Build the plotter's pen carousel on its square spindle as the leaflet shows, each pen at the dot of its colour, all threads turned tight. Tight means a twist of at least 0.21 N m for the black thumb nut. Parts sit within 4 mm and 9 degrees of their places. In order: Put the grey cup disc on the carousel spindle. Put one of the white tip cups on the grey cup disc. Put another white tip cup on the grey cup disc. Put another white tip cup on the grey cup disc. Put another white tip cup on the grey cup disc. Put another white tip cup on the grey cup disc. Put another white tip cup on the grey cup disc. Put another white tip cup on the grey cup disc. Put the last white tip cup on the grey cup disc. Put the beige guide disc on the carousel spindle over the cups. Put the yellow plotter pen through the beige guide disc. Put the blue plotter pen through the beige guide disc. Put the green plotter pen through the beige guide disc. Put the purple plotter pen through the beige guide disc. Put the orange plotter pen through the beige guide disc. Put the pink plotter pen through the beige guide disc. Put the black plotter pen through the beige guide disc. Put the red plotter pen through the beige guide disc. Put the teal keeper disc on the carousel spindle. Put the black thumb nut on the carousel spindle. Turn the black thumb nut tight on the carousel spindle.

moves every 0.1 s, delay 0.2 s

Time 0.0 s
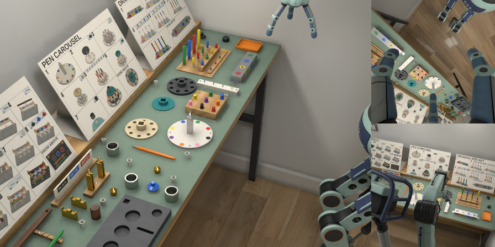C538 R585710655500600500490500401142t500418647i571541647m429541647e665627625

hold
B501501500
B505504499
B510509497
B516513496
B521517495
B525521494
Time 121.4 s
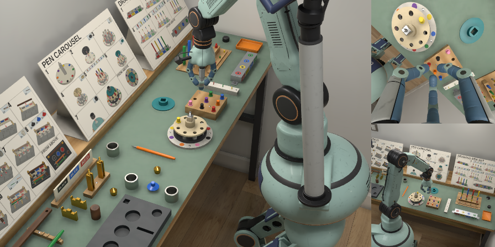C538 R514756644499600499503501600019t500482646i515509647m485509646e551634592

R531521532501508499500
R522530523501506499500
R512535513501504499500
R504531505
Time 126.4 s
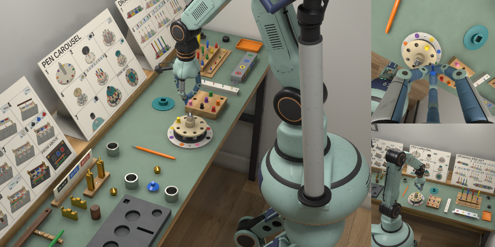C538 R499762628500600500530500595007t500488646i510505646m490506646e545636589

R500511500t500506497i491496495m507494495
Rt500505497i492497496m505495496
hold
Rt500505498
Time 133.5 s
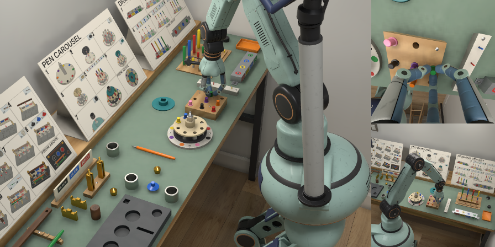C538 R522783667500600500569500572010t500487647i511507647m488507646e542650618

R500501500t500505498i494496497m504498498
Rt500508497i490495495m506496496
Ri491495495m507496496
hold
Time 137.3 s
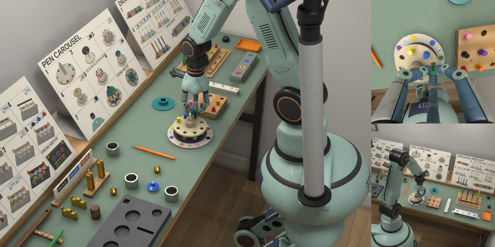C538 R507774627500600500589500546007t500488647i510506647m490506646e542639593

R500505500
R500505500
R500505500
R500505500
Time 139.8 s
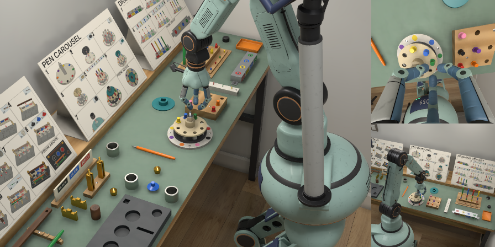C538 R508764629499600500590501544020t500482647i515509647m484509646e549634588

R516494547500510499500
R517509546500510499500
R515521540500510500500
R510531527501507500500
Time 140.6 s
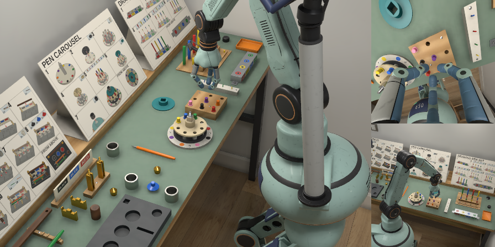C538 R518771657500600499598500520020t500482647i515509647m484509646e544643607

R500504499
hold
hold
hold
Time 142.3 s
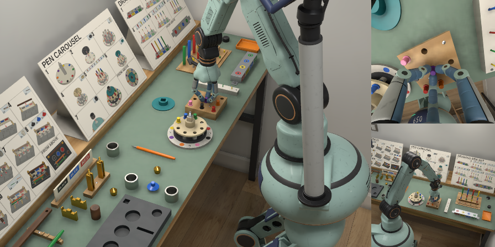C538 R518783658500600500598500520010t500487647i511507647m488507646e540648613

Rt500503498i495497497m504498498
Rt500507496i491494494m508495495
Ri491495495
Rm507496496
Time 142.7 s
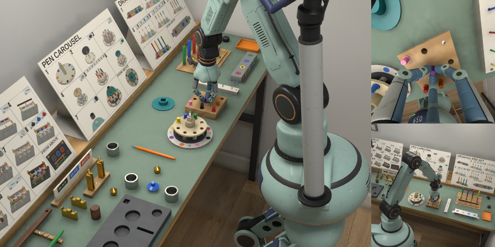C538 R518783658500600500598500520008t500488647i510506647m489506647e540648613

Rt500506497
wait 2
R500491500
R500481500
R500470500
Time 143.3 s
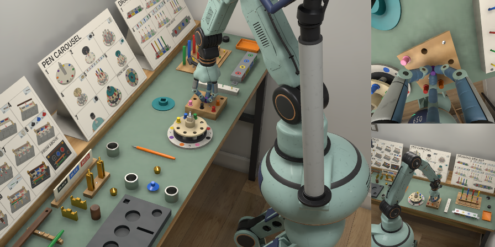C538 R518783657500600500598500520007t500489646i510506647m489506646e540648613

R500462499
R500455498
R498453496500501499500t500507497i491495495m508495495
R491458485500502499500t500508496i490494494m509494494
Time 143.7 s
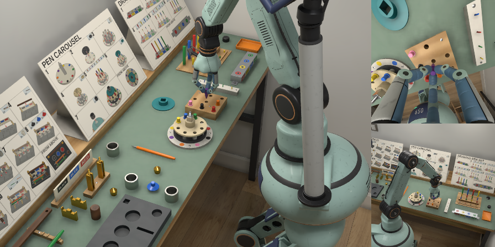C538 R518768657499600500598501520007t500489646i510506647m489506646e547640603

R483467472500502500500i489494494m510494494
R479479463499502500500
R476489459499503500500
R475496457499503500500
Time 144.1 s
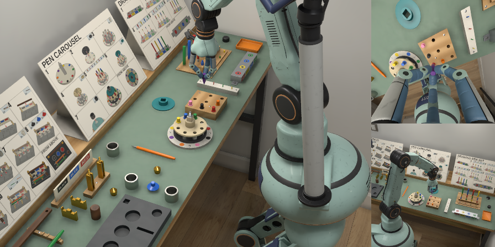C538 R514752651500600501598500518007t500489646i510506646m490506646e551635593

R474500456499503500500
R474504456499503500500
R475509457499503500500
R478519462500502501500
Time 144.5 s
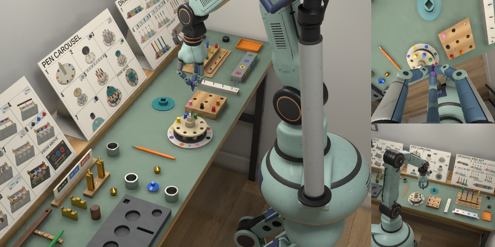C538 R503749632500600500599500514007t500489646i510506646m490506646e553632585

R482529469499502501500
R489536481499502501500
R495538493
R499531499
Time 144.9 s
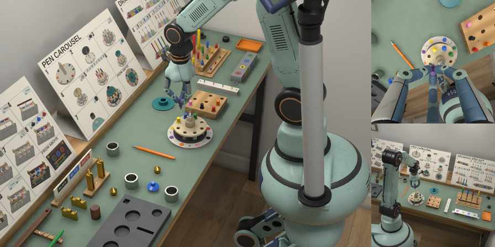C538 R493759614500600500600500510007t500489646i510506646m490506646e545635584

R500521500
R500511500t500507497i491495495m508495496
R500504500500500500500t500506497i493496496m506496496
hold
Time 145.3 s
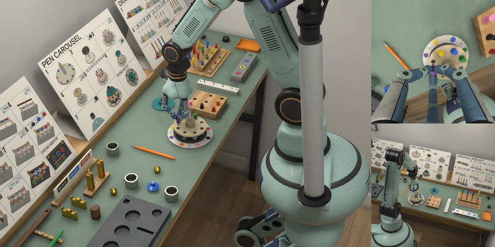C538 R493771614500600500600500509007t500489646i510506646m490506646e539639587

hold
hold
hold
hold
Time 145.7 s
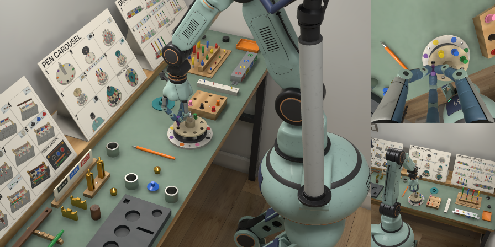C538 R493771614500600500600500509007t500489646i510506646m489506646e539639587

R500502501
R500504501
R500505500
R500505499
R500505500
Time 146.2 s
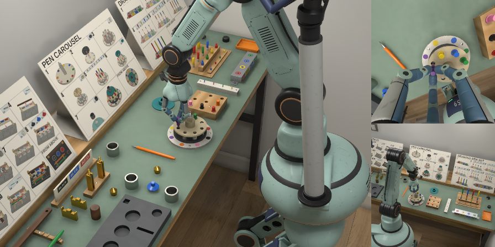C538 R493773614500600500600500509007t500489646i510506646m489506646e538639588

R500505500
R500505500
R500505500
R500505500
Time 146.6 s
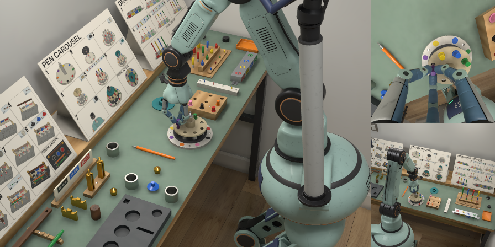C538 R493775614500600500600500509007t500489646i510506646m489506646e536640589

R500505500
R500505500
R500505500
R500506500
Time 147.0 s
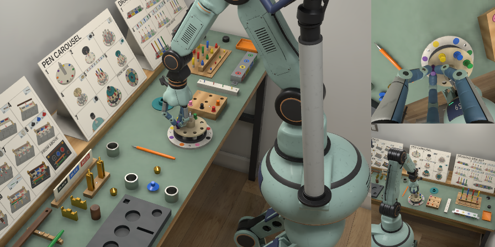C538 R493777614500600500600500509007t500489646i510506646m489506646e535641589

R500505500
R500504500
hold
hold
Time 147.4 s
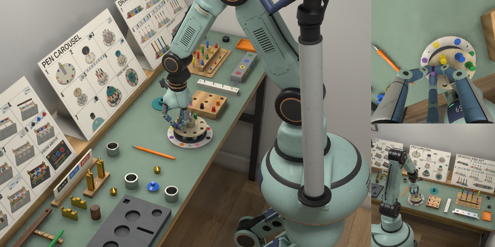C538 R493779614500600500600500509007t500489646i510506646m489506646e533642590

Rt500504498i494496497m505497497
Rt500501499i498499499m502499499
Rt500499500i501501500m499501500
Rt500497500i503502500m497502500
Rt500496500i504502500m496502500
hold
Rt500497500i503501500m499501500
Ri502501500
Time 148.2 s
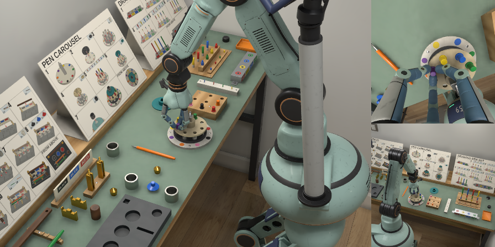C538 R493779614500600500600500509015t500485646i513508646m486508646e533643590

R500498500m500500501
R500491500t500499500m499500501
R501482500
R501471501500499500500
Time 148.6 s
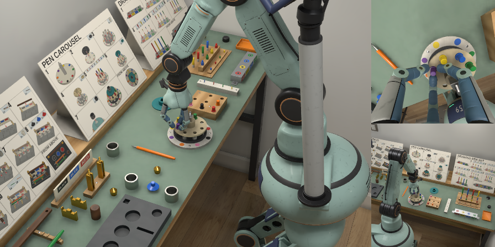C538 R493778614500600500600500509019t500483646i515509646m485509646e534642590

R503463503500498500500
R512463512500493500500
R521469523500488499500
R528478531500485499500
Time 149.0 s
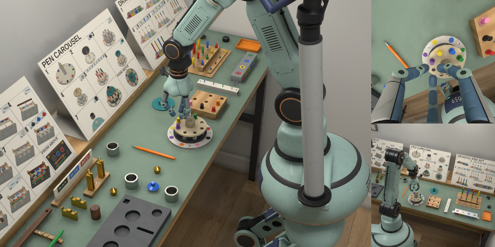C538 R494765615499600500599501512019t500482646i515509646m485508647e542637586

R531487536500485500500
R533494538500485500500
R535499538500485499500
R534503537500485499500
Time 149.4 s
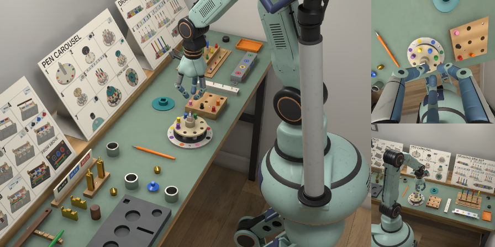C538 R508756631499600500593501536019t500482646i515509646m485508647e552633586

R534507537501485499500
R532514536501485499500
R528522532501485499500
R519530522501489499500
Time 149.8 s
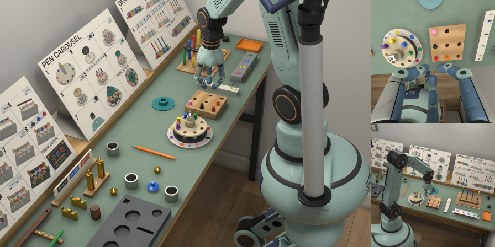C538 R521758645499600499584501554019t500482646i515509646m485508647e553634591

R510534511501493499500
R504529504
R500521501
R499511500
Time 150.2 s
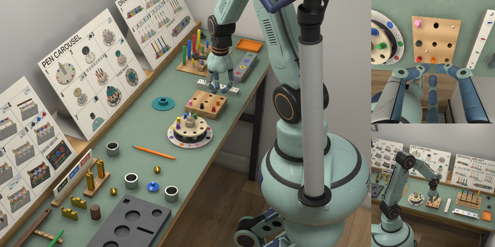C538 R528772653500600500575500566019t500482646i515509646m485508647e549640605

R500503499
hold
R500500500
hold
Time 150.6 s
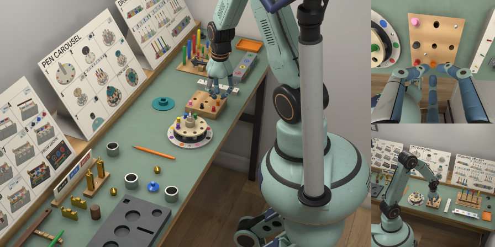C538 R528775653500600500576500565019t500482646i515509646m485508647e547641606

hold
R500508500
R500515499
R500517499
R500515500
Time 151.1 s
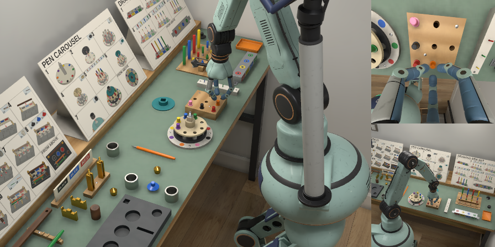C538 R528778653500600500576500565019t500482646i515509646m485508647e547642607

R500509500
hold
hold
Rt500504500i496498500m505498500
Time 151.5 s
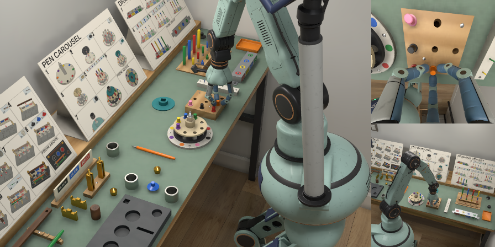C538 R528783653500600500576500565019t500482646i515509646m485508647e544645611

hold
Rt500504500i496498500m505498500
Rt500504500i496497500m505497500
Rt500504500i496497500m505497500
Rt500501500i499499499m502499499
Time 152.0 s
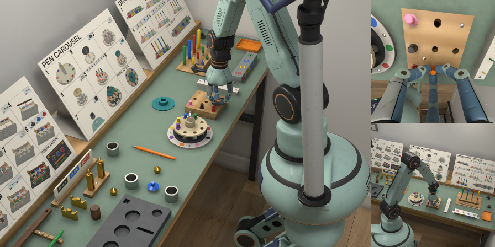C538 R528783653500600500576500565011t500486646i512507647m489507647e544645611

Rt500503498i495497497m506497496
Rt500506496i491495494m510494493
Rt500508495i489494493m511493493
Rm510494494
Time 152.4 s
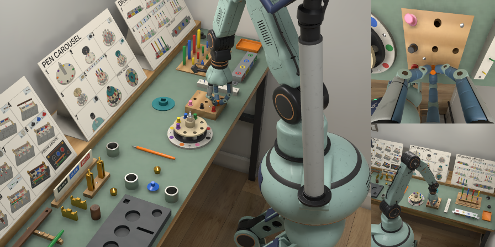C538 R528782653500600500576500565008t500487646i511506647m491506647e545645611

Ri490495494
Rt500507497i490495495
hold
R500499500
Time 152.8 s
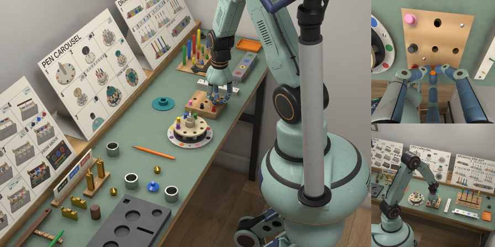C538 R528783653500600500576500565007t500488646i510506646m491505646e544645611

R500491500
R500480500
R500469500
R500460500
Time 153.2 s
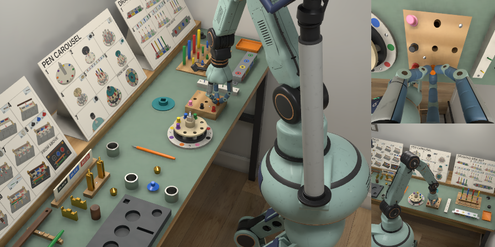C538 R528778653500600500576500565007t500488646i510506646m491505646e546643608

R499453498500499500500
R496452494
R488459482499498500500
R480470469499496500500
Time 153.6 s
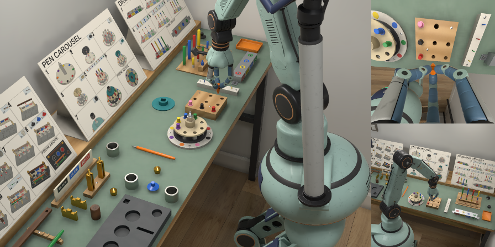C538 R527759652500600501575500566007t500488646i510506646m491505646e554635595

R475482461499495500500
R472490458499496500500
R471496457499496500500
R471500456499496500500
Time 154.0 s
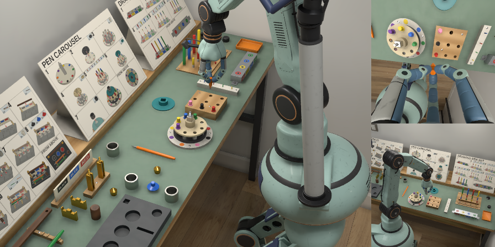C538 R517749636500600501571500571007t500488646i510506646m491505646e558631583

R470504456500496500500
R471510458499496500500
R474520461499495501500
R478529467499496501500
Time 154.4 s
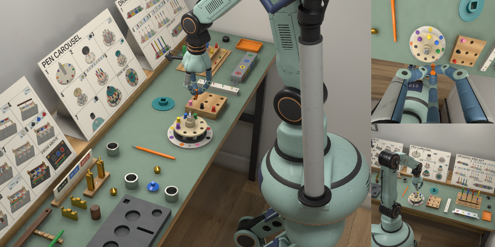C538 R506750620501600501567499574007t500488646i510506646m491505646e559630579

R486536479499497501500
R493539491
R498534498
R500523500
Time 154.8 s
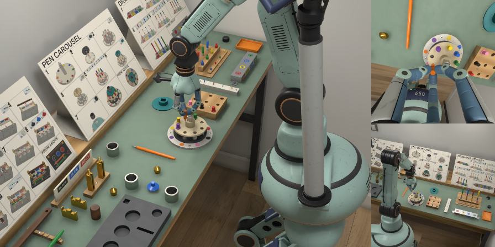C538 R499763608501600501563499578007t500488646i510506646m491505646e550633581

R501512499
hold
R500500500
hold
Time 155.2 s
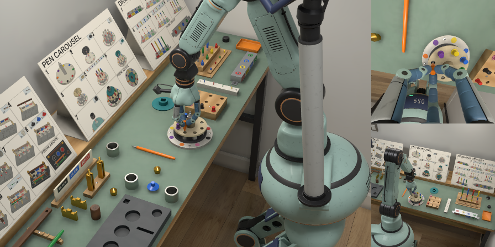C538 R499771608500600500563500578007t500488646i510506646m491505646e542636585

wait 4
R500501501
hold
R500502500m509493494
R500504500
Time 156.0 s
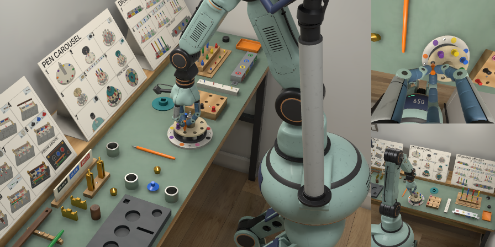C538 R499772608500600500563500578007t500488646i510506646m491505646e542637585

R500505500
R500505500
R500505500
R500505500
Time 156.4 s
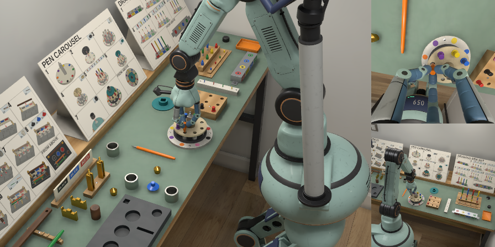C538 R499774608500600500563500578007t500488646i510505646m491505646e541637585

R500505500
R500505500
R500505500
R500505500
